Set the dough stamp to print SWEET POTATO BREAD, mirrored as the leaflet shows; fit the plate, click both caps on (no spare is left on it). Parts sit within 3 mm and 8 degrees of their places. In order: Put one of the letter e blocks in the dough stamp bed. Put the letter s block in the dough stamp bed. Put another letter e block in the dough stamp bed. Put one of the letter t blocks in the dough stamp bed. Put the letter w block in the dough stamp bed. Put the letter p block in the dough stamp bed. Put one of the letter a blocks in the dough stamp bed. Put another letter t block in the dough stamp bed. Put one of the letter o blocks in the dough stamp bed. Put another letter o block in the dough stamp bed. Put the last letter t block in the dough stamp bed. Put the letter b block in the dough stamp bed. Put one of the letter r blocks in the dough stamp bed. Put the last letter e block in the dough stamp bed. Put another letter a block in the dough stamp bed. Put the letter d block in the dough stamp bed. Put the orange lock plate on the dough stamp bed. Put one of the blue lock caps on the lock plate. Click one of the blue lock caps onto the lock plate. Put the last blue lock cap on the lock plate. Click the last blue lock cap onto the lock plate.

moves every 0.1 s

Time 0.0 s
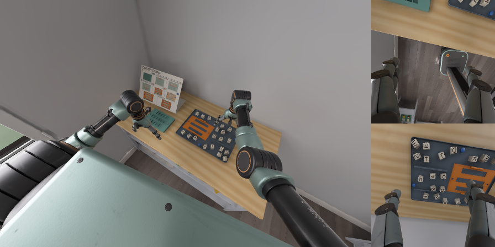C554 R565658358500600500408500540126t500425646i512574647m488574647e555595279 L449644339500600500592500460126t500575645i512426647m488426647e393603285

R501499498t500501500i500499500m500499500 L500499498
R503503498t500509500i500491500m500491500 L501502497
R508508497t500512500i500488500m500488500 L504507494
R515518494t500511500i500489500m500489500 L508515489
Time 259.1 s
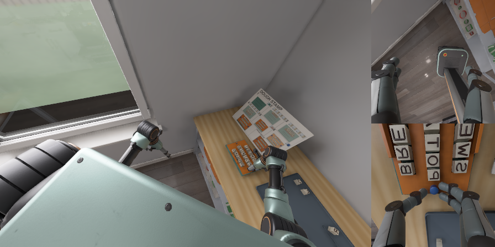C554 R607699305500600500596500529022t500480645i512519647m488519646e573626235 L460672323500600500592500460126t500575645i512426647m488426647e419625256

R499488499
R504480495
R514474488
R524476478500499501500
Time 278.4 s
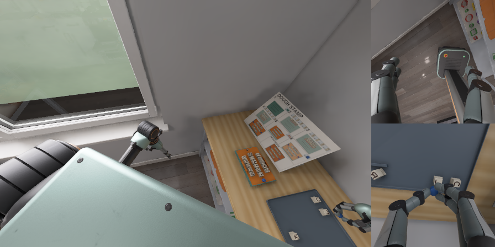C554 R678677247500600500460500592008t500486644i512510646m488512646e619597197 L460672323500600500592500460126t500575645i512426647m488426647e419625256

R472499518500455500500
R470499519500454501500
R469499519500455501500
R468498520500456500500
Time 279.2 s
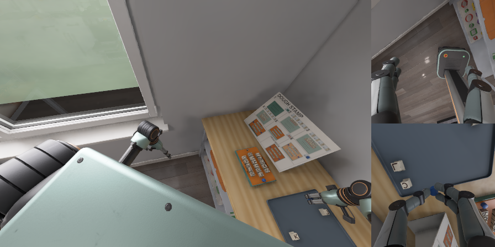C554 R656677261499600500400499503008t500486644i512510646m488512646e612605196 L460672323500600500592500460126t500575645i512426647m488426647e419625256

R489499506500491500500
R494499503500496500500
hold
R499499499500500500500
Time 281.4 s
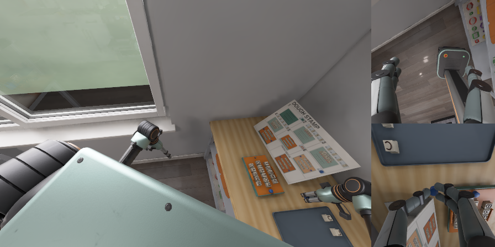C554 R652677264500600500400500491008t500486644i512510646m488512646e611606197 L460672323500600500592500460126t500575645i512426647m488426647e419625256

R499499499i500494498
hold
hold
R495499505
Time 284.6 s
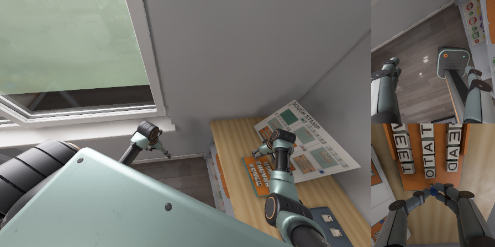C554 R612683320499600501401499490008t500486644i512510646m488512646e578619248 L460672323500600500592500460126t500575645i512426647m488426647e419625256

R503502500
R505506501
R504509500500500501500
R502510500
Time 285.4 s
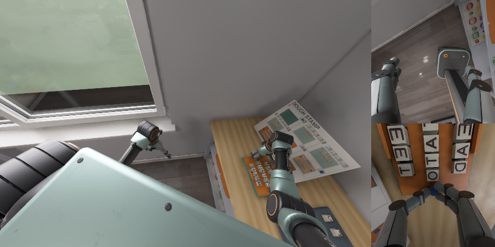C554 R614689320499600500401499490008t500486644i512510646m488512646e580617250 L460672323500600500592500460126t500575645i512426647m488426647e419625256

hold
hold
Rt500507497i500495498m500495498
Rt500502499i500498499m500498499
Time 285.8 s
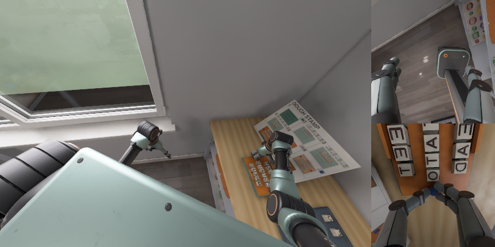C554 R614689320499600501401499490008t500486644i512510646m488512646e580617250 L460672323500600500592500460126t500575645i512426647m488426647e419625256

Rt500499500i500501500m500501500
Rt500498500i500502500m500502500
Rt500497500i500503500m500503500
Rt500497500i500504500m500503500
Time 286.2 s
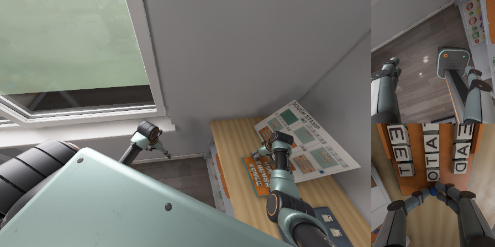C554 R614689320499600500401499490013t500483645i512513646m488515646e580617250 L460672323500600500592500460126t500575645i512426647m488426647e419625256

Rm500503500
Ri500505500m500503500
Rt500499500
R500495499500500499500m500502500
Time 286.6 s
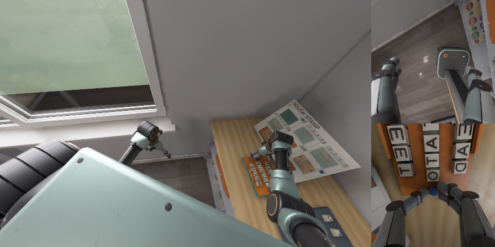C554 R614689320499600500401499490019t500481645i512518646m488518646e580617250 L460672323500600500592500460126t500575645i512426647m488426647e419625256

R500491500t500499501
R499488500t500499501
R498488499
R494492498
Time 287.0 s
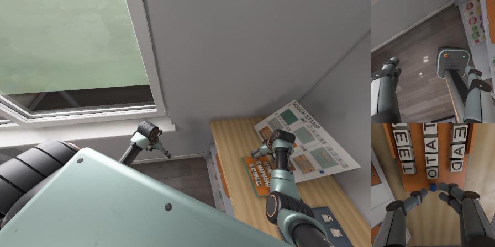C554 R613685320499600500401500490021t500480646i512518646m488518646e579618249 L460672323500600500592500460126t500575645i512426647m488426647e419625256

R491495498
R489498498
R488500498
R491503498
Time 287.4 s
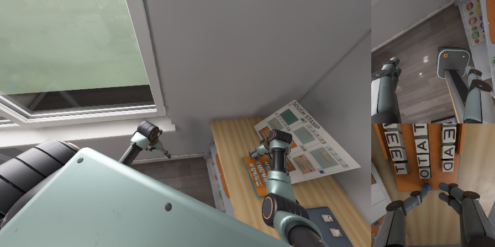C554 R609685320499600500401500490021t500480646i512518646m488518646e576619248 L460672323500600500592500460126t500575645i512426647m488426647e419625256

R496504499
R500504499
R500503499
R500503499
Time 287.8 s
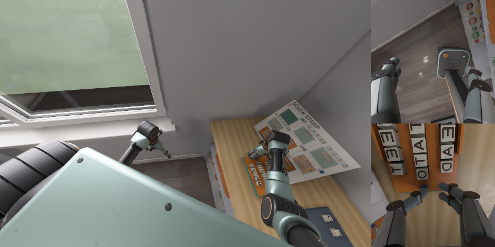C554 R608686320500600500401500490021t500481645i512518646m488518646e575620248 L460672323500600500592500460126t500575645i512426647m488426647e419625256

R500503499
R499504499t500499500
R499504499
R499505499
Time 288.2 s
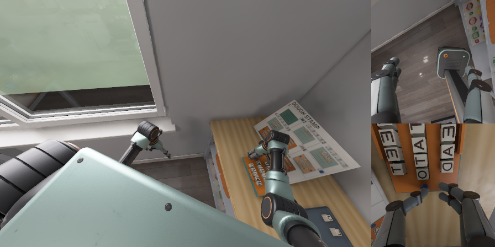C554 R609687320500600501401500490020t500481645i512518646m488518646e576620248 L460672323500600500592500460126t500575645i512426647m488426647e420625256

R499506499t500498501
hold
Rt500497502
R499502499
R499498499t500496502
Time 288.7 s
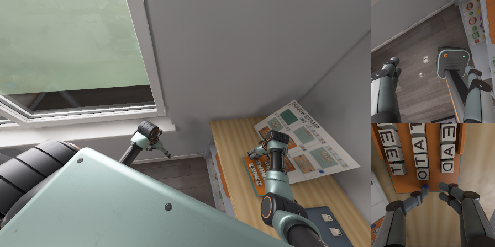C554 R609687321500600500401500490020t500481645i512518646m488518646e576620249 L460672324500600500592500460126t500575645i512426647m488426647e420625257

R500494499
R502491499
R506492499t500501500
R509495499
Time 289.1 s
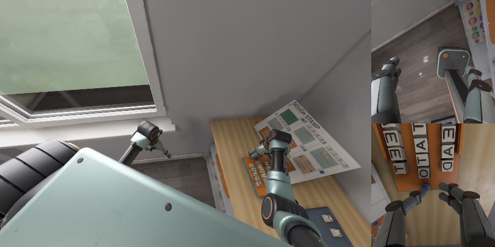C554 R610685320500600500401500490023t500478646i512518646m488518646e576619248 L460672323500600500592500460126t500575645i512426647m488426647e419625256

R511499500t500502499
R511501501
R508504501
R504507500
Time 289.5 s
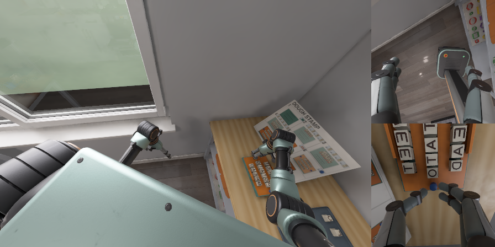C554 R614685321499600500401499490021t500480645i512518646m488518646e579618249 L460672323500600500592500460126t500575645i512426647m488426647e419625256

R500509498
R499509498500500499500
R499507499
R500504500
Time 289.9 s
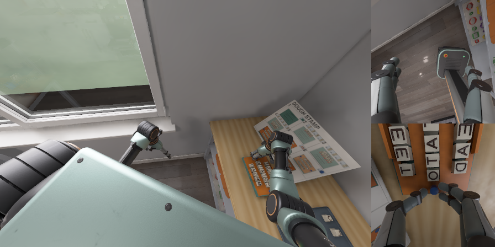C554 R614689321500600500401500490021t500480645i512518646m488518646e579617250 L460672323500600500592500460126t500575645i512426647m488426647e419625256

hold
R500500499
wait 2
Rt500505500i500496500m500496500
hold
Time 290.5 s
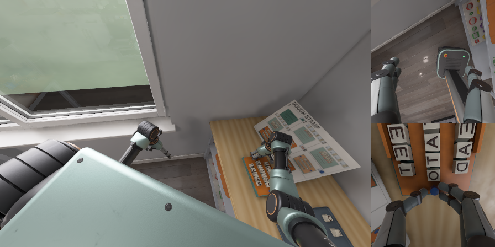C554 R614690321500600500401500490020t500481645i512518646m488518646e579617250 L460672323500600500592500460126t500575645i512426647m488426647e419625256

hold
Rt500504500i500496500m500496500
Rt500504498i500498499m500497499
Rt500510496i500493498m500493498
Rt500511495i500491497m500492497
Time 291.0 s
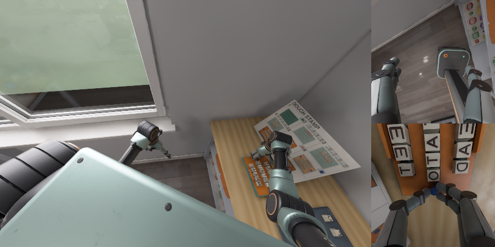C554 R614690321500600500401500490009t500487644i512513646m488513646e579617250 L460672323500600500592500460126t500575645i512426647m488426647e419625256

Ri500492497
Rt500510496i500492497m500492497
R499497499
R499496499
hold
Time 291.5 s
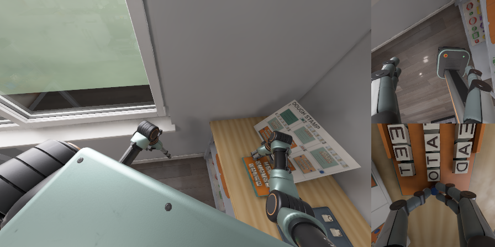C554 R614690320500600500401500490008t500488645i512513646m488512646e579617250 L460672323500600500592500460126t500575645i512426647m488426647e419625256

R500496499t500511495i500492497
Rt500512495i500491497m500491497
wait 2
Rt500506498i500495498m500495498
Rt500499500i500500499m500500499
Rt500498500i500502500m500502500
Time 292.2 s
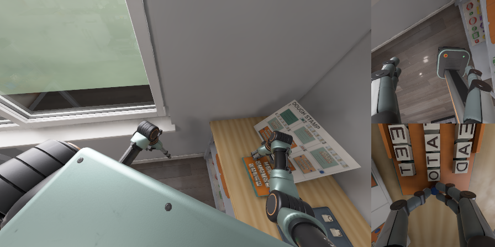C554 R614689320500600500401500490009t500487645i512513646m488513646e579617250 L460672323500600500592500460126t500575645i512426647m488426647e419625256

Rt500497500i500503500m500503500
Rt500496500i500504500m500504500
Rt500492500i500508500m500508500
Rt500484500i500516500m500516500
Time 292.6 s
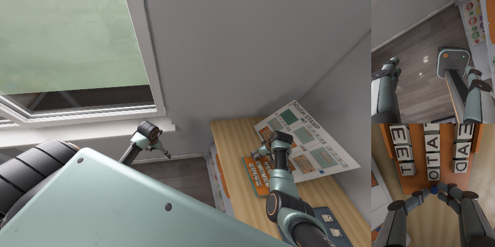C554 R614689321500600500401500490018t500483645i512518646m488517646e579617250 L460672323500600500592500460126t500575645i512426647m488426647e419625256

Rt500484500i500515500m500515500
hold
Rt500494500i500505500
hold
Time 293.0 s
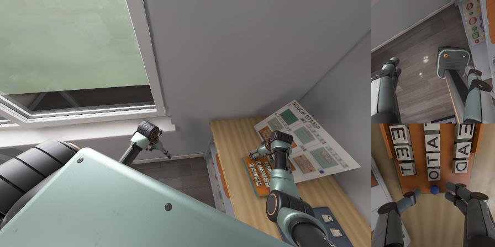C554 R614689321500600500401500490048t500467645i512532646m488532646e579617250 L460672323500600500592500460126t500575645i512426647m488426647e419625256

Rm500501500
R499496499
R499491499
R499482499
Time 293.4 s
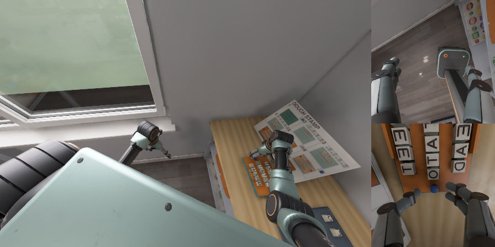C554 R614687320500600500401500490049t500466645i512532646m488532646e579618249 L460672323500600500592500460126t500575645i512426647m488426647e419625256

R500470498
R499462497
R498457495
R497460493
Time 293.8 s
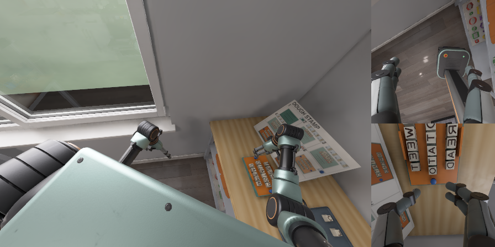C554 R613671319500600501401500490049t500466645i512532646m488532646e579619247 L460672323500600500592500460126t500575645i512426647m488426647e419625256

R496464492
R496470493
R497475494
R498482495
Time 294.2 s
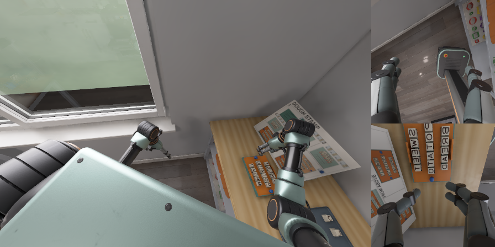C554 R612659317500600500401500490049t500466645i512532646m488532646e579619246 L460672323500600500592500460126t500575645i512426647m488426647e419625256

R498488496
R499493497
hold
hold
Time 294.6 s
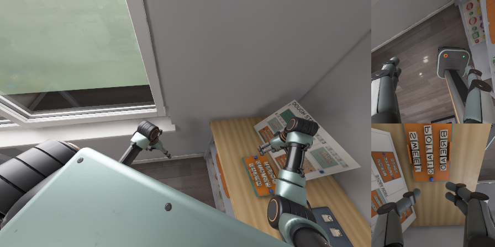C554 R612657316500600500401500490049t500466645i512532646m488532646e580619246 L460672323500600500592500460126t500575645i512426647m488426647e419625256

hold
hold
hold
hold
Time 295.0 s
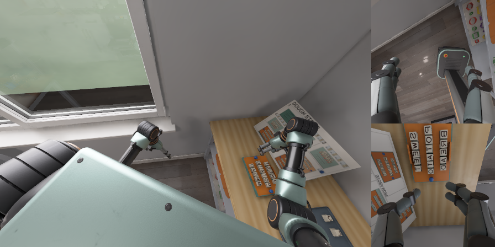C554 R612657316500600500401500490049t500466645i512532646m488532646e580619246 L460672323500600500592500460126t500575645i512426647m488426647e419625256

hold
hold
hold
hold
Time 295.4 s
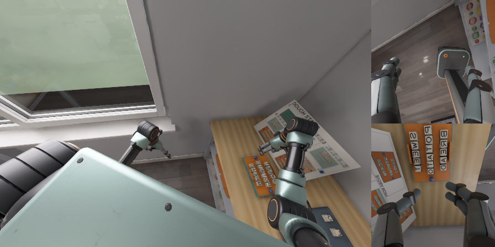C554 R612657316500600500401500490049t500466645i512532646m488532646e580619246 L460672323500600500592500460126t500575645i512426647m488426647e419625256

done
